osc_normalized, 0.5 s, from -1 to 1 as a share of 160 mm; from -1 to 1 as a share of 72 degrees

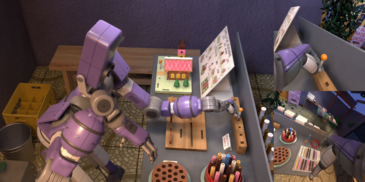R 417 -270 1284, 0 0 -100, 100 0 0, 96, tips 15 -12 123, 21 106 124, 4 106 125, -13 107 122. L 689 415 896, 71 3 -71, 4 -100 0, 0, tips 15 -36 124, 16 -56 126, 6 -44 69, -10 -40 61. Base. Camera 715 -905 2171, -31 68 -66, 92 39 -3

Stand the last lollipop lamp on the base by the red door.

[0.000, 0.000, 0.000, 0.000, 0.000, 0.000, -1.00, 0.000, 0.000, 0.000, 0.000, 0.000, 0.000, 0.000, 0.000, 0.000, 0.000, 0.000, 0.000, -0.580, 0.094, 0.178, -0.042, -0.001, -0.035, 1.00, 0.000, 0.000, 0.000, 0.000, 0.000, 0.000, 0.001, -0.001, -0.029, 0.000, -0.007, -0.026, 0.000, 0.000, 0.000]
